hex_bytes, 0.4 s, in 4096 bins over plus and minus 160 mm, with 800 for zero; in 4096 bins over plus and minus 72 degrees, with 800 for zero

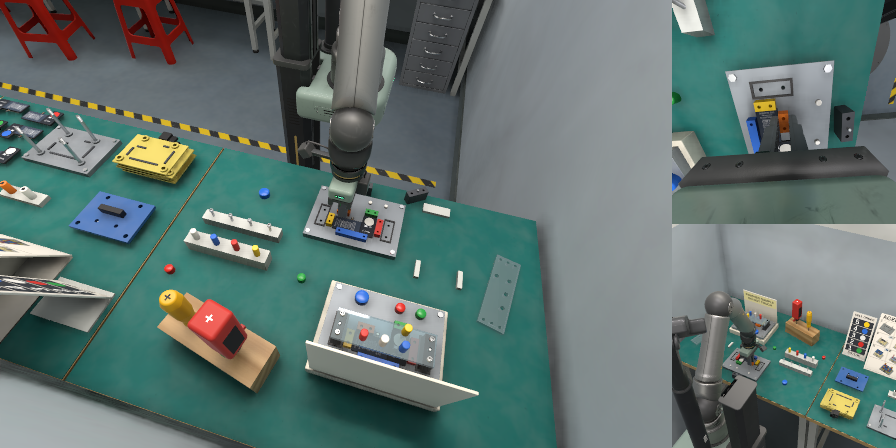R 41 577 431, 0 100 0, 27 0 96, 13. Base. Camera 1440, 3 83 56, 100 -4 0

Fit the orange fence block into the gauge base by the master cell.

8037FE86A800800800FFF800800800
